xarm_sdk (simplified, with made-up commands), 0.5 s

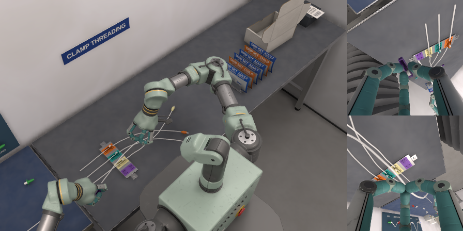R 407 -58 152, 2 41 -91, -39 85 37, 2, tips 0 -8 132, 8 4 133, -8 4 133. L 373 180 115, 3 -54 -84, 100 0 4, 10, tips 0 14 147, 10 -8 145, -9 -8 145. Base. Camera -203 421 1368, 40 -44 -81, -73 -68 2
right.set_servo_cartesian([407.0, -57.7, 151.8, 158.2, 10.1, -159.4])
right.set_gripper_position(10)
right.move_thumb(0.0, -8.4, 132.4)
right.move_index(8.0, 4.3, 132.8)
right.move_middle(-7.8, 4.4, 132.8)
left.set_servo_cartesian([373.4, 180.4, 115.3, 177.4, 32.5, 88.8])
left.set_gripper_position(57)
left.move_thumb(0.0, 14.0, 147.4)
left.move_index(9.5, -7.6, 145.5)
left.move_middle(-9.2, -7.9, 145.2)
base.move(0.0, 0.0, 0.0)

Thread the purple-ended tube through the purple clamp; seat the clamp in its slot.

right.set_servo_cartesian([406.9, -57.5, 151.8, 158.2, 10.0, -159.5])
right.set_gripper_position(1)
right.move_thumb(0.0, -7.8, 131.6)
right.move_index(6.9, 4.2, 132.4)
right.move_middle(-6.3, 3.7, 131.6)
left.set_servo_cartesian([401.9, 186.1, 75.4, 174.5, 33.6, 90.9])
left.set_gripper_position(0)
left.move_thumb(0.0, 9.5, 145.0)
left.move_index(8.6, -4.5, 144.4)
left.move_middle(-9.2, -3.9, 145.2)
base.move(0.0, 0.1, 0.0)
